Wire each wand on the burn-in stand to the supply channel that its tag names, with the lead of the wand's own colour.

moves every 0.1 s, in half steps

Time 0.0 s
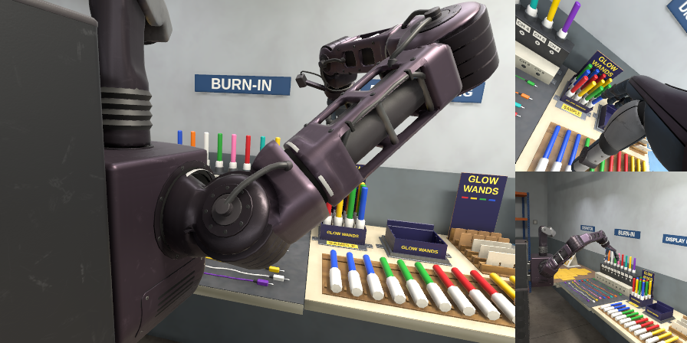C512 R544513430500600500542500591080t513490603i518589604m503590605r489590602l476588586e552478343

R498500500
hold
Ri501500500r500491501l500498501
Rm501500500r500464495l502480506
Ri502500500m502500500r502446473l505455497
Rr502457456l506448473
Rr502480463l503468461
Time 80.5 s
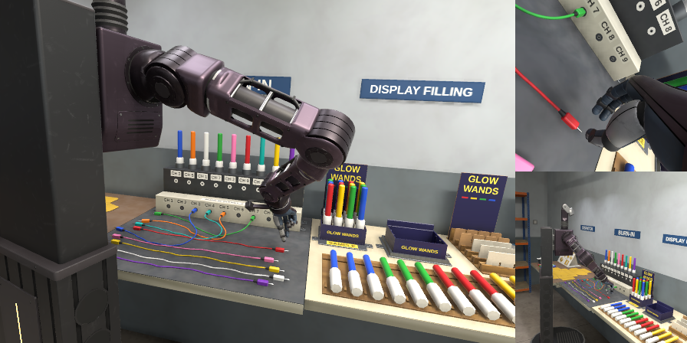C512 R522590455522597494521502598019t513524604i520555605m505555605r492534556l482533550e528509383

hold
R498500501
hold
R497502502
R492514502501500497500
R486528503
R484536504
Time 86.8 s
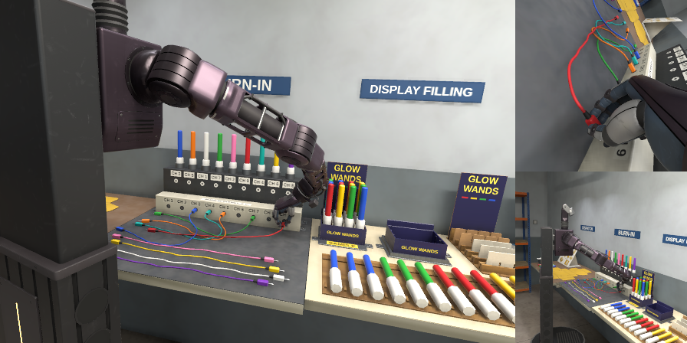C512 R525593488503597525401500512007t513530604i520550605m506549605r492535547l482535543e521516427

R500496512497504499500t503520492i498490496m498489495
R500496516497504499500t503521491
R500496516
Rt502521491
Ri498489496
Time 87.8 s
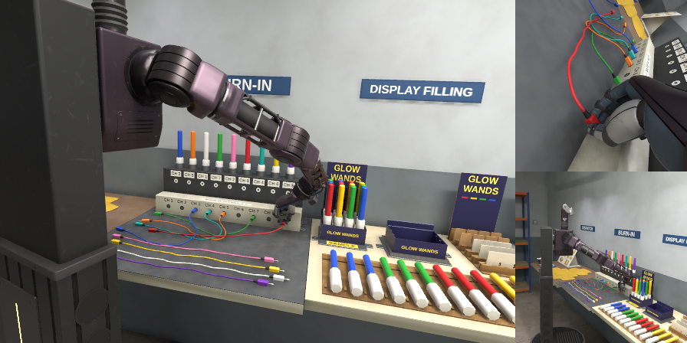C512 R525592492504597522401500515006t514530604i520550605m507549605r492536547l482535543e518517433

Rm498488494
R499498503
hold
Rt500517493i498491497m498491496
R498500501t500506498i499497499m499497499
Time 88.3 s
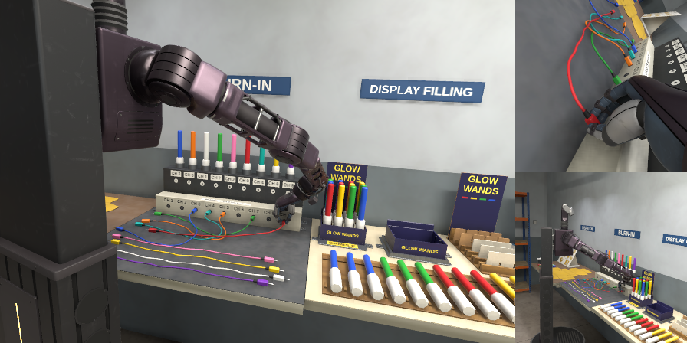C512 R525592493504597522401500514006t514530604i521550605m507549605r492536547l482535543e518517433

R499500498t500499500i500501500m500501500
R499500498500502500500t500497500i500503500m501503500
R497502495500506500500t500496500i500504500m501503499
R494506490502510499500
R491508484503512501500i500500499e518494467
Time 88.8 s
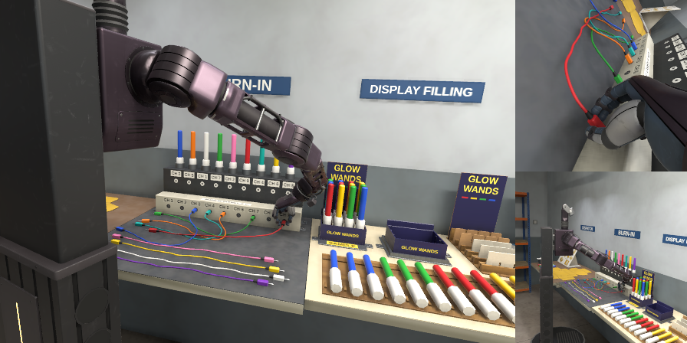C512 R525593491505597523402500520015t514526604i521554605m508553605r492536547l482535543e520517430

R493504488i500499500m500502500r500500501l500500501
Rt499499500m499502500r500500503l500498502
Ri500501500m498501500r500498505l500498504
Rt498504500i499496500m498496500r500498507l501498506
Rt499504500
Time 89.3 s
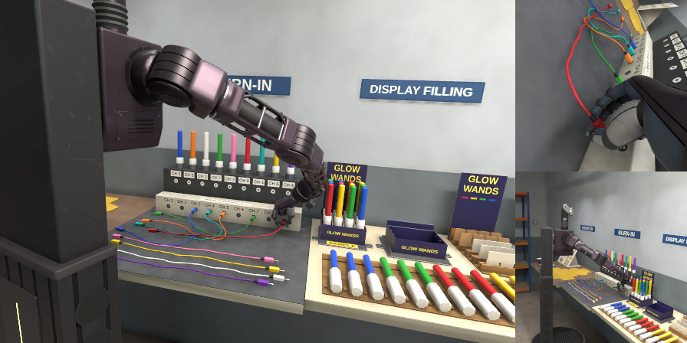C512 R525594490505597523402500521013t513527604i520552605m506552605r492534554l482532548e521516428

Rm499496500
Rt500504500i500496500m500496500
Ri500496500m500501500
Rt500499500i500495500m500501500
Rt502518493i498492497m499491496r500500499l500501499
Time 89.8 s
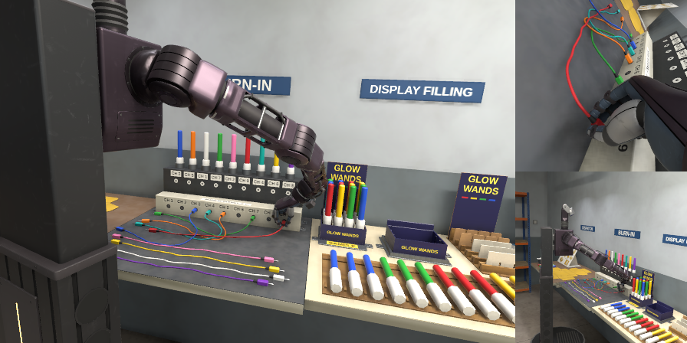C512 R525594490505597523402500521009t513528605i520548606m505551605r492534555l482532550e521516428

Rt505536479i496483491m499481490r500500497l500500498
Rt506539475i496481489m499480489
Rt505534480i495483492m500482491l501500498
R498498501i494485493r500500498l501501498
R501498506t506536478i495482491m500480490r500500498
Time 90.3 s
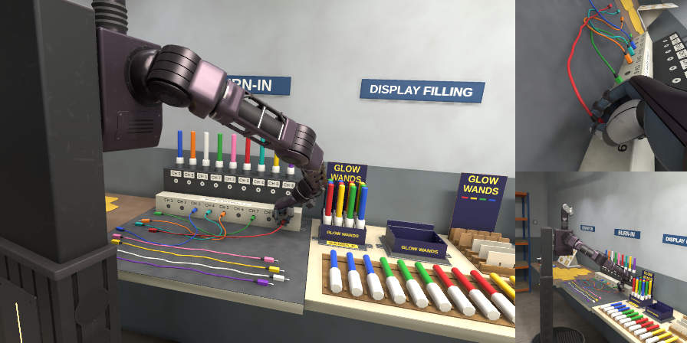C512 R525593490505597524402500521004t513532603i522547605m504550605r492534552l483533547e521516428

R504496511t506537477m500479489r500500498l500500498
R507496517t507540472i495478488m500477486r500500498l500500498
R512496521t508542467i495474485m498474483r500500498
R512496525t508543466m498473483r500500498l500501498
R511496524r500501498
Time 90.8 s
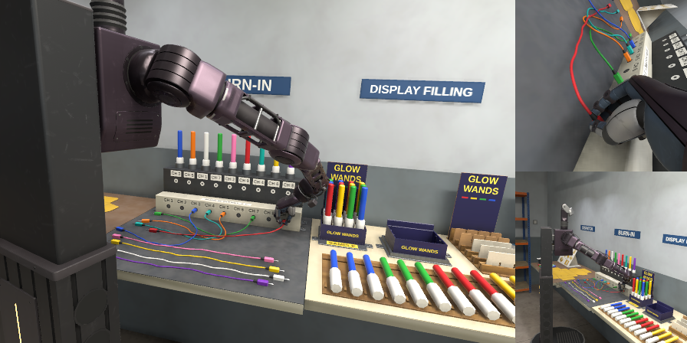C512 R526593492504597522402499520003t514534603i521548606m506552606r492534549l482534544e518517433

R510496522
hold
hold
R500498507t507541467i492473485m497472483l500501500
R494498497t504533479i494480490m498477488r500500501l500500501
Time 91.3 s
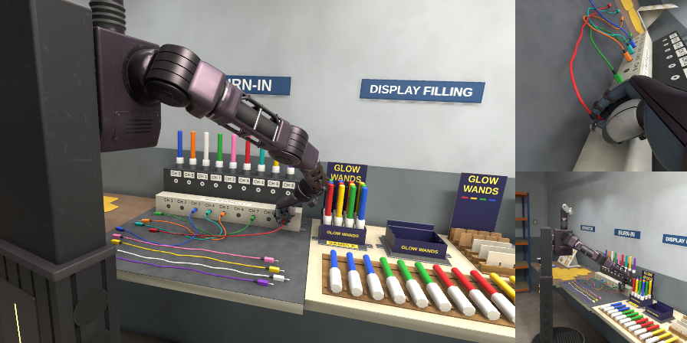C512 R526593492504597523402500520003t514535603i522549606m506552606r492535548l482534543e518518433

R494498497t500510495i497494496m499491495r500500503l500499502
R494494497t499491501i499505499m499502499r500499506l500499505
R494476494501504497500t499489501i500507500m500504499l500499504
R493456488500510500500t500489501i499507501m500504500r500499504
R485446474499520503500t500494501l500500501
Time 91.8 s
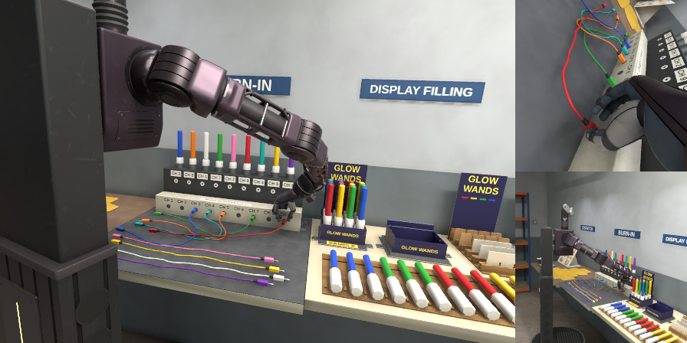C512 R525587490506597523403500526020t512523604i520556605m505556605r492534554l482533548e524513424

R472446468500530504500t500498500i499501500r500500502l500500501
R456454472498534508500t500501500i500499500m500499500l500500502e532458435
R443468484497534511500m500499500
R438476492496534514500
R438478492497534515500
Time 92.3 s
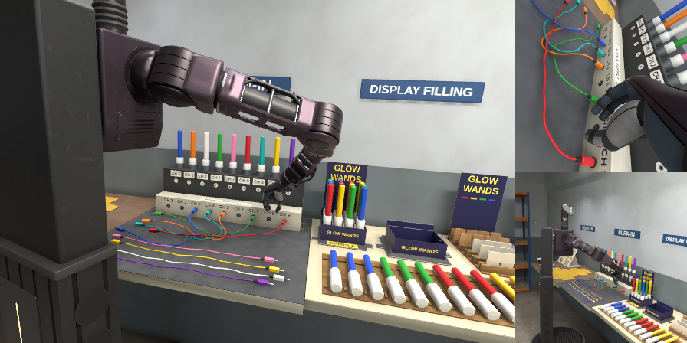C512 R514578485505598519415494552019t513523604i520555606m505555605r492534556l482533550e531504409

R438480492496534514500
R438480492498534513500
R441484494497530511500
R447488496497526511500e504466516
R449490499497524511500e502474520
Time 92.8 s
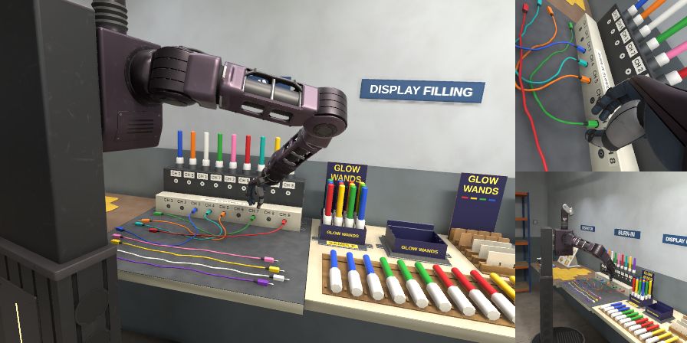C512 R498574483499599516435487575019t513523604i520555606m505555605r492534556l482533550e533497408

R445494501497522511500e499504503
R443496501498520508500e494542485
R444496502500522507500e491554480
R436500509498526508500e484566488
R413506517497528511500
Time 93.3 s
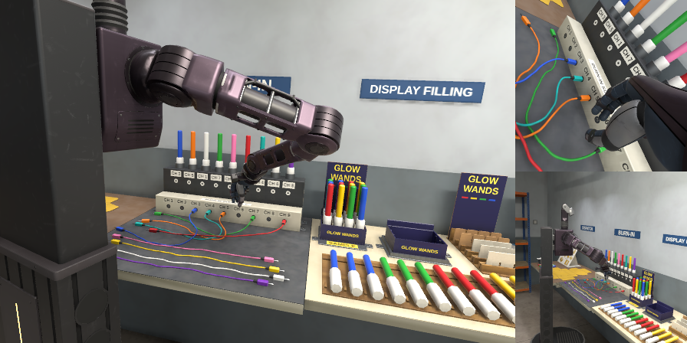C512 R484573484495599515451485586019t513523604i520555606m505555605r492534556l482533550e531506406

R401512524499530510500
R399516528501528509500
R398520531501524509500
R398522531498522508500
R399524533498520508500e428572551
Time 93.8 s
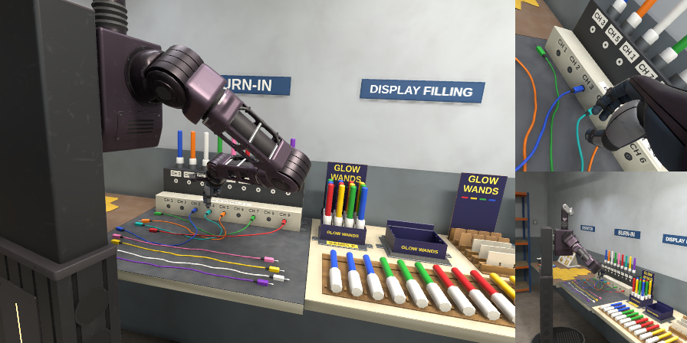C512 R455578492489598515476483596019t513523604i520555606m505555605r492534556l482533550e516530416

R399524533500520507500e421566547
R400524530500520507500e412564544
R400524530500520507500e405560539
R400524530499520505500e399550537
R398524531499520505500e393542534
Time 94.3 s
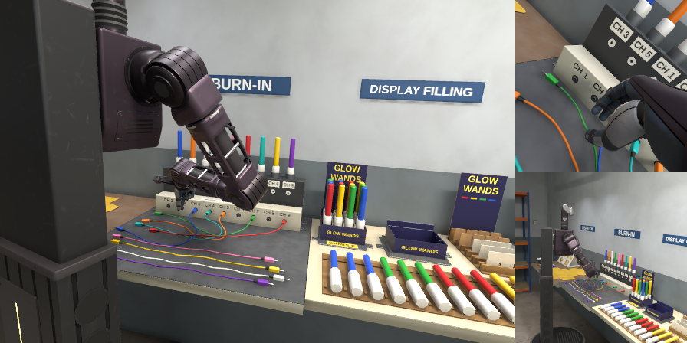C512 R428585500486598516496484599019t513523604i520555606m505555605r492534556l482533550e492546428

R402522531500520507500e396532527
R408522529500518507500e401524524
R427518521499514505500e420514518
R451512514500510504500
R474504508
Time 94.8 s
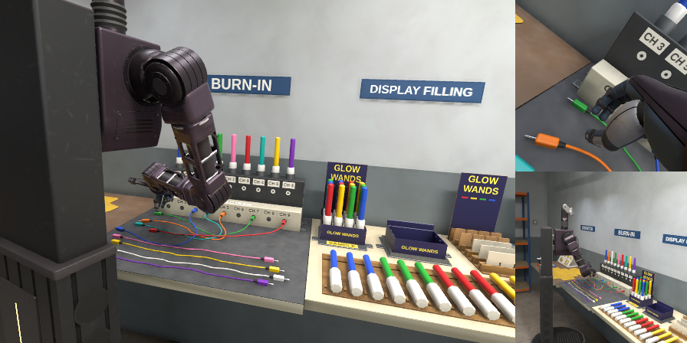C512 R409590506483597517510485598019t513523604i520555606m505555605r492534556l482533550e469552433

R492502502500502500500
R498500501
hold
hold
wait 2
R502500499
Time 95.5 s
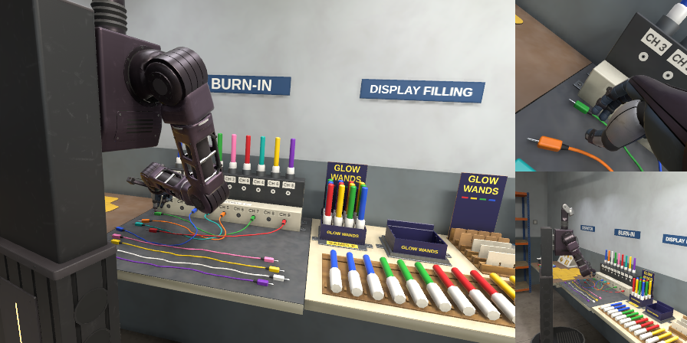C512 R409590506483597517510485598019t513523604i520555606m505555605r492534556l482533550e468552434

hold
hold
hold
R498500501e515488519
Re534468547
Re540450565
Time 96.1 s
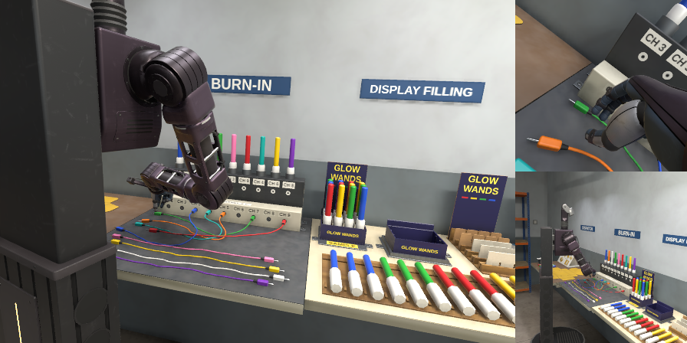C512 R409590506483597517510484598019t513523604i520555606m505555605r492534556l482533550e471549438

Re536440571
Re525434571
Re516428572
Re505424569
Re493424564
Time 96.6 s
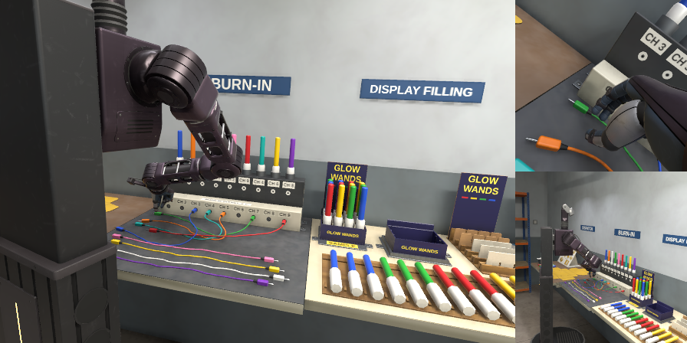C512 R409590506483597517510484598019t513523604i520555606m505555605r492534556l482533550e477532457

Re482420561
Re472420555
Re462420550
Re464440534
hold
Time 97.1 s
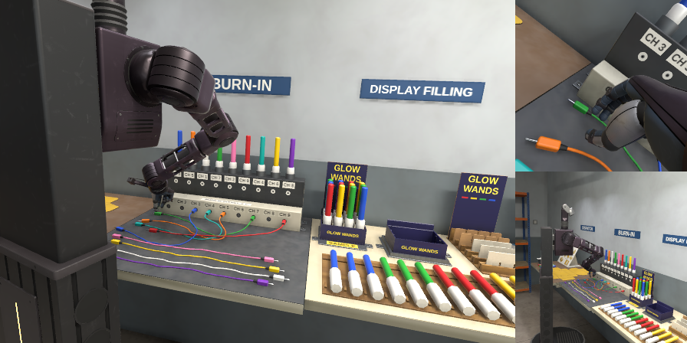C512 R409590507483597517510484598019t513523604i520555606m505555605r492534556l482533550e469512470

hold
hold
R500500500i500501500
Rt512505500i501511501m500505501r500500501
Rt532519494i502531498m500524504r499500515l501499505
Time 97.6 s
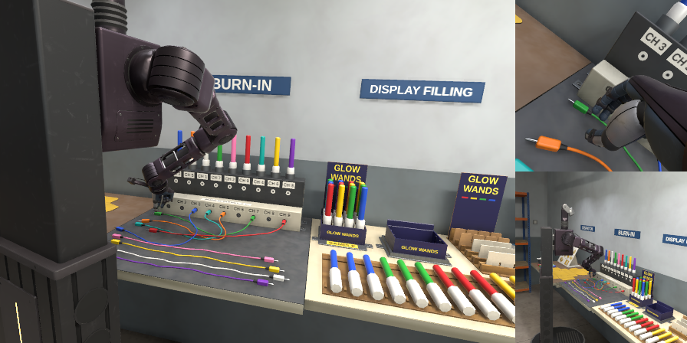C512 R409590507483597517510485598020t515524605i520558606m505556605r492534556l482533550e469511470

Rt541535481i502552486m500551497r497519538l498506524
Rt531546468i501550478m499560485r494562540l489536537
Rt504548462i500534479m498548477r494585511l481563520
Rt493533473i500515487m498528480r496568488l485562498
Rt492516486i500505496m499516489r500524489l495530491
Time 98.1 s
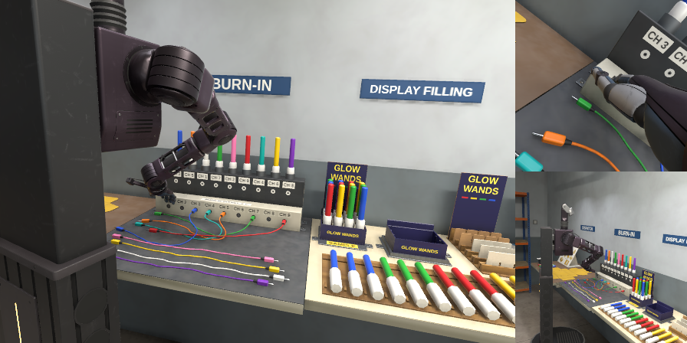C512 R408590505482597516510486599020t556577570i522611591m504608602r486603597l467578587e469512470

Rt495504498m500508495r500507495l501509494
Rt495494509i501492506m500470506r501484507l501495503
Rt491488514i501488508m500432487r504442501l506465509
Rt484483514i500485509m500427459r505424469l514437490
Rt482486508i501490506m500455450r505443452l514444467
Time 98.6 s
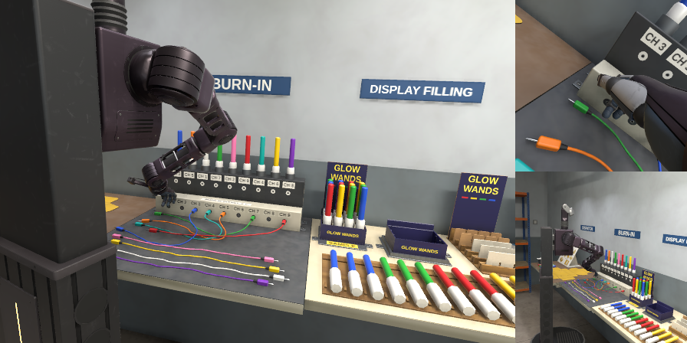C512 R409590507483597517510485598000t540575576i523601597m504545590r490551594l470559587e469511470

Rt487493503r502480456l512472462
Rt494498499i501495502l505496477
Rt499498500m500500495r500501493l501500493
Rm500501497l500500496
R497506502496500498500t501497501l500500498
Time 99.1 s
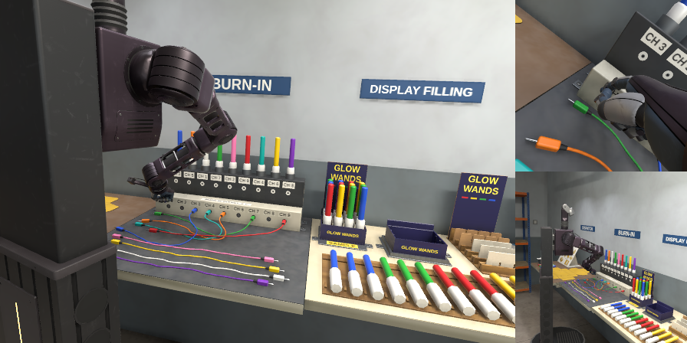C512 R409590507483597517510485598000t527568578i524593601m504533555r492531550l482531548e469511470

R493512504492500493500e487506501
R490520506488502486500t500499501l500500499e477516497
R490524506484502484500e474522494
R491520505485502486500e474522494
R493516504489502488500e479514496
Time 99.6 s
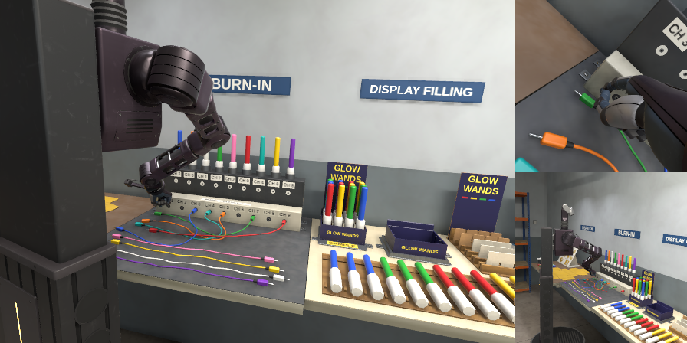C512 R407595508494600506510495599000t528566579i524592601m504534554r492531550l481531546e464515469

Re487508498
R497502499
hold
hold
R499506503
R499510505e500516493
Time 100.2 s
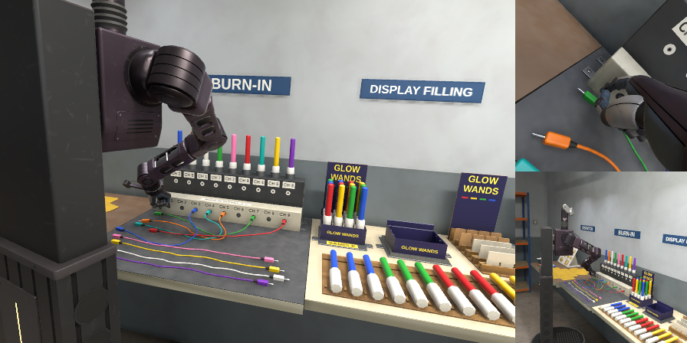C512 R407597508496600503511497599000t528566579i524592601m504534554r492531550l481531546e462517469

R499514503e503520489
R501516502e502522487
R500518500e499524487
R500516500e500522488
R499510498e503518489
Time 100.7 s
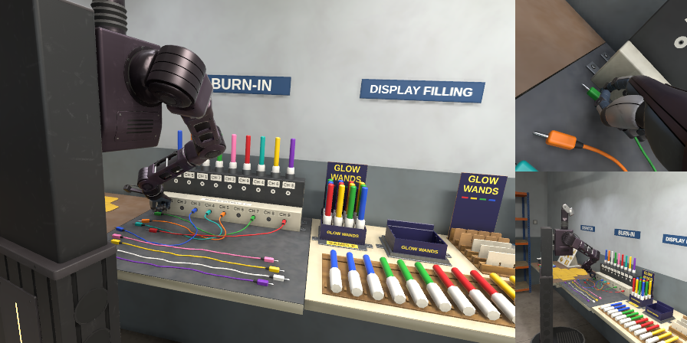C512 R407601509496600503511497599000t528566579i524592601m504534554r492531550l481531546e462522466

R500504496e504514491
R499500491e507512492
R497500486e508514491
R497500483e510514490
R499498482e510514490
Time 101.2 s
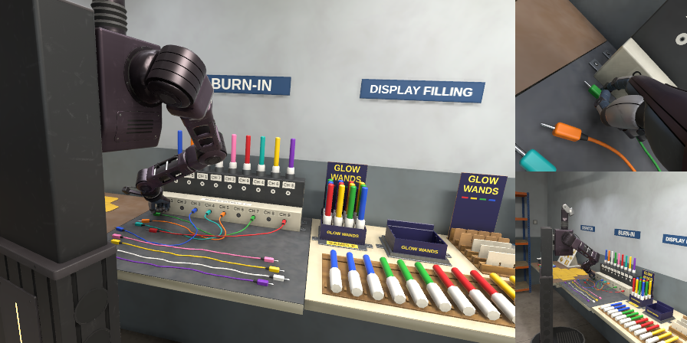C512 R407601507496600503511497599000t528566579i524592601m504534554r492531550l481531546e463526463

R498500480e509514488
R496500481e507516489
R496500481e507516489
R497498483e509514488
R499484491e515510489
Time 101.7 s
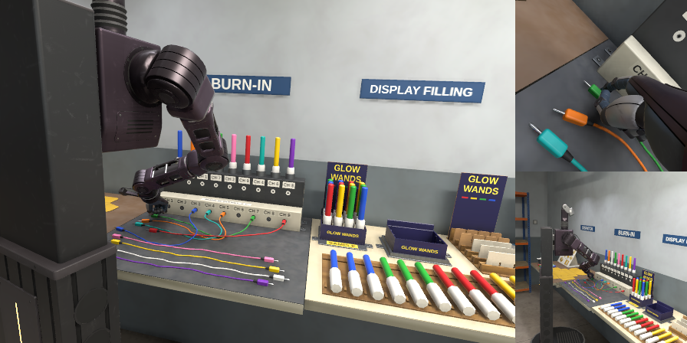C512 R406601502496600503511497599000t528566579i524592601m504534554r492531550l481531546e466530460

R503468501499500503500e522508490
R507458512498500513500e537504488
R511458519499500522500e545504486
R510466517499498522500e540500489
R507478512499498514500e528496496
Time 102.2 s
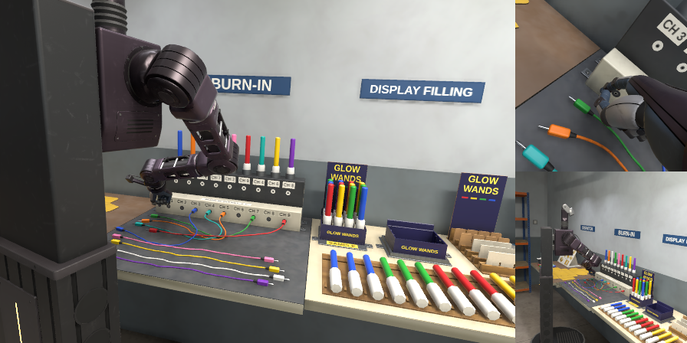C512 R408591505484599502510500599000t528566579i524592601m504534554r492531550l481531546e475531457

R504488507500500507500
hold
hold
hold
Rt500498502i500500501
Rt499487514i499499501m500499510
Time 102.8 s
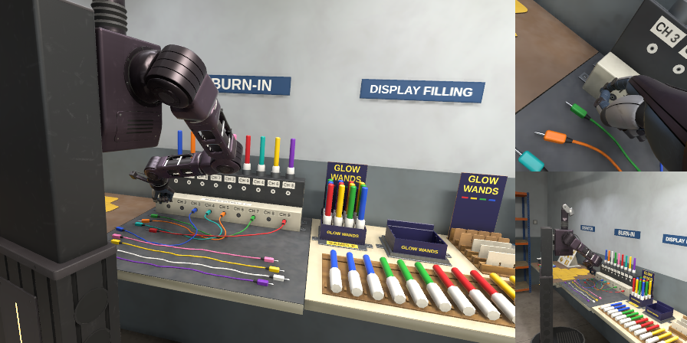C512 R408590505481598502510500599000t528565580i524593602m504534554r492531550l481531546e476531457

Rt495463525i497498502m500509534r500501501l500501501
Rt491442524i496497502m500535548r500501502l501500501
Rt488438511m501554539r500502505l501501503
Rt489456500m501543518
Rm500528502
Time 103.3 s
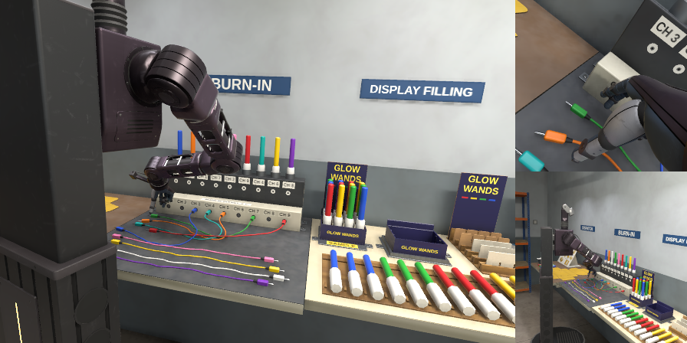C512 R408590505481598502510500599078t515495605i520590604m505582606r492533554l482532549e476531457

Rt496491497m500511499
Rr500500501l500500501
Rt499506501i500494501m500495500
R498500501t500516501i500485501m500488500
R499500503t500516501i500486501m500488500l500501500
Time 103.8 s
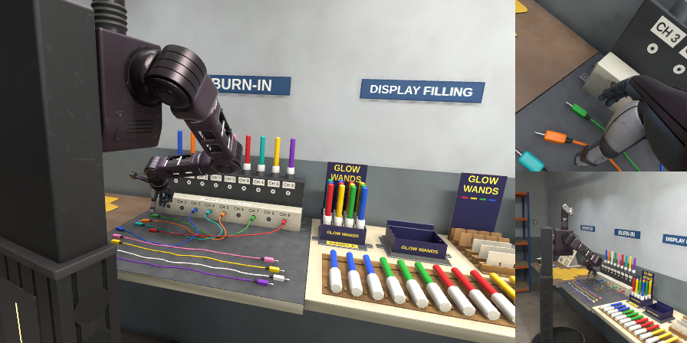C512 R408590506481598502510500599074t512497604i520582605m505583605r492533555l482532550e476531457

R500498504500502500500t500512500i500489500m500488500
R500498504t500511500i500489500m500488500
R499500503t500514500i500489500m500488500
R499500503t500513500i500488500m500488500e498510492
R500500504500502500500t500510500i500488500m500488500e496514489
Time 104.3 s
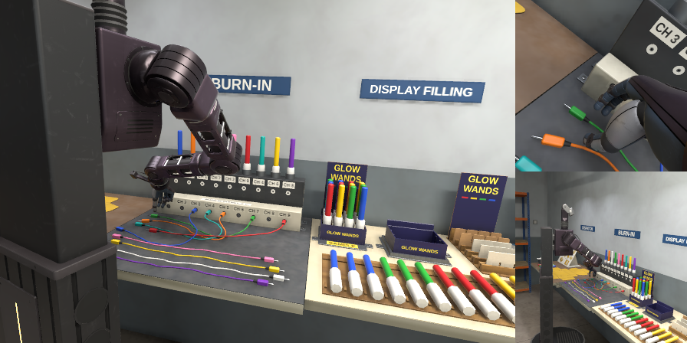C512 R408590507481598502511500599030t512519605i520562606m505563605r492533555l482533550e476531457

R500500504t501509498i499494499m500494499r500501499e497512490
R499500503t500501500i500496500m500497500r500501500
R499500505502502499500t501512497i499493498m500494498
Rt503527488i498484495m500485494r500500498l501500498
R499500503500502500500t500504499i500497499m500498499r500499500l501500500e496510493
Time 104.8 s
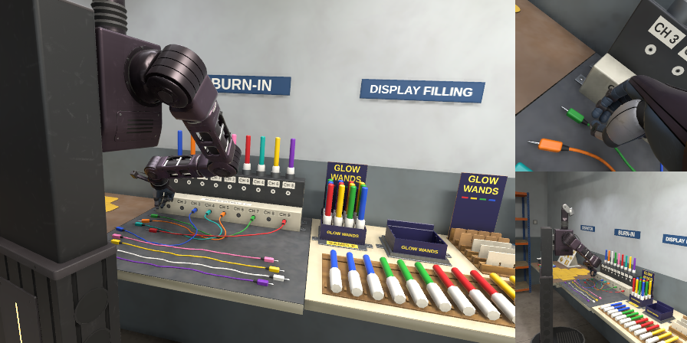C512 R409590508481598503513500599000t514539599i518547603m505549602r492534554l482533549e475533456

R499500503t499489503i501506502m500504502r500500501e496514489
R500500504e496514489
R500500504500502500500l500500501
R500500504
hold
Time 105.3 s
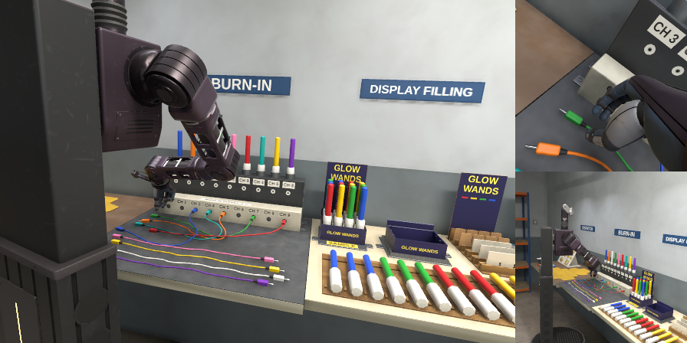C512 R409590509481598503515500599019t513524604i520555605m505555605r492534556l482533550e474535454

R499500503e496508493
R498500504502502499500e494512490
R500500504e492512491
R499500503500502500500
R500500504
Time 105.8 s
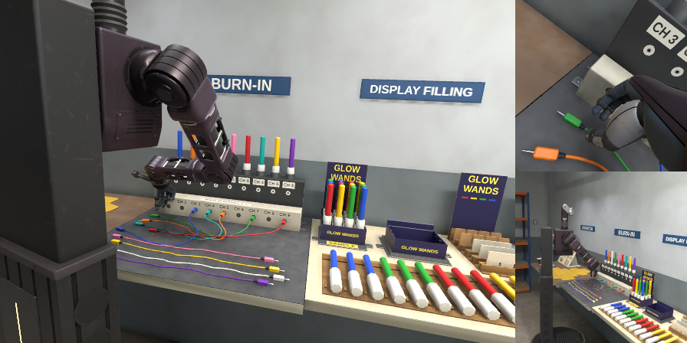C512 R409590510481598503516500599019t513523604i520555605m505556605r492534556l482533550e473537452

hold
hold
hold
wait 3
Re503490510
R497498499e507468528
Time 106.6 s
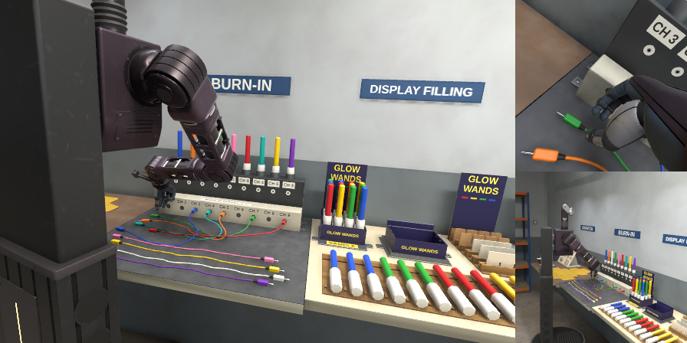C512 R409590511481598503516500599019t513523604i520555605m505556605r492534556l482533550e473537453

Re509448543
Re505440548
R500500500e498440545
Re492438542
Re490452531
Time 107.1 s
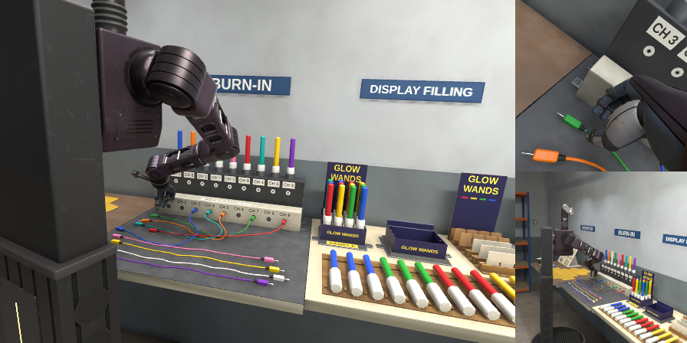C512 R409590511481598503516500599019t513523604i520555605m505556605r492534556l482533550e473522464

R500500500
hold
hold
hold
R489512502e489516493
R481524506e478534485
